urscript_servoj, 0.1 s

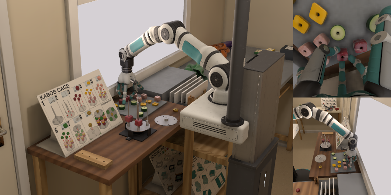R joints 16 63 61 0 56 -24, 723 -190 897, 0 0 -100, 99 14 0, 31, tips 0 -21 147, 111 -36 131, 14 20 147, -14 19 147, -112 -37 129. Torso joints 754. Base. Camera -640 1687 1918, 50 -76 -41, -84 -55 0
servoj([0.2798, 1.1013, 1.0678, 0.0010, 0.9737, -0.4197])
rq_move(206)
set_thumb([0.000, -0.021, 0.147])
set_index([0.111, -0.036, 0.131])
set_middle([0.014, 0.020, 0.147])
set_ring([-0.014, 0.019, 0.147])
set_little([-0.112, -0.037, 0.129])
set_torso([0.754])
set_base([0.000, 0.000, 0.0000])

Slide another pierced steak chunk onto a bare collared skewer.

rq_move(232)
set_thumb([0.000, -0.019, 0.146])
set_index([0.113, -0.037, 0.129])
set_middle([0.013, 0.018, 0.146])
set_ring([-0.013, 0.017, 0.146])
set_little([-0.112, -0.036, 0.130])
